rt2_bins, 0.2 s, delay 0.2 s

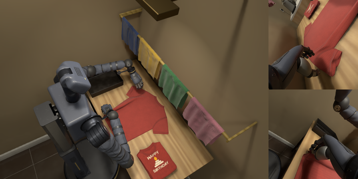R 248 93 850, 1 21 -98, 8 97 21, 0, tips 13 52 120, 22 55 126, 1 57 126, -12 49 122, -28 51 109. L 601 164 888, 24 1 -97, 8 100 3, 58, tips 15 -12 125, 21 -84 125, 4 -86 125, -12 -87 122, -27 -87 109. Base. Camera -44 -658 2248, 36 47 -81, 83 -56 4

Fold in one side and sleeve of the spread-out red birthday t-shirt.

0 128 128 128 128 128 128 255 128 128 128 128 128 128 128 128 128 128 128 128 128 128 128 127 134 120 126 133 128 111 128 128 128 128 128 129 127 127 128 128 130 128 128 130 128 128 128 128
